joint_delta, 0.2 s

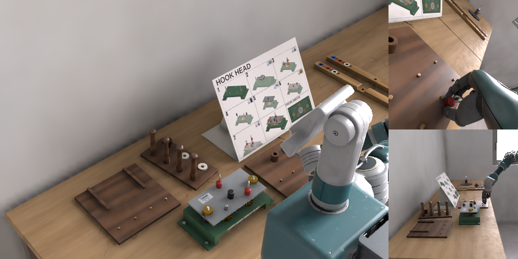R joints 73 87 -113 125 -146 84 -44, 326 -424 27, 0 0 -100, 17 -99 0, 13, tips 15 29 125, 24 58 126, 6 57 126, -10 40 66, -21 39 59. Torso joints 716. Base. Camera -320 701 1300, 56 -51 -65, -66 -75 2

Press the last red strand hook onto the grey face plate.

R500500500499500499500487t500504499i499498499m500498499l499500500 B500500500
